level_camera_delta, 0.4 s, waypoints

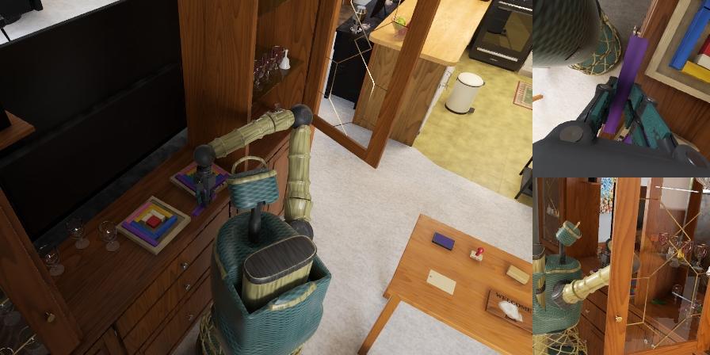R -164 1288 1151, -1 99 -16, -90 6 42, 23. Base. Camera 2307, 6 70 71, 100 -8 0

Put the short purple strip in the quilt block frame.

R398514432514508498494 B500500500
